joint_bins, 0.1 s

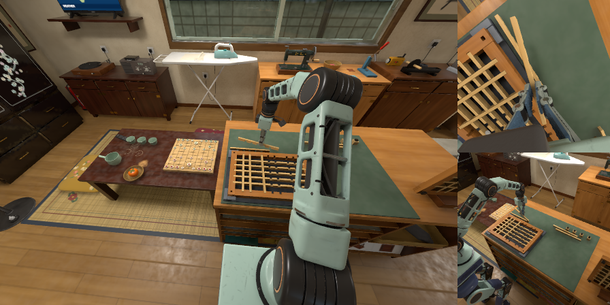R joints 10 51 19 74 -17 58 -62, 637 12 96, 0 0 -100, 96 -29 0, 9. Torso joints 340. Base. Head 5 48. Camera -1 142 695, 67 6 -74, 9 -100 0

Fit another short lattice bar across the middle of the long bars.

128 120 124 143 133 120 147 0 128 128 128 128 128 128
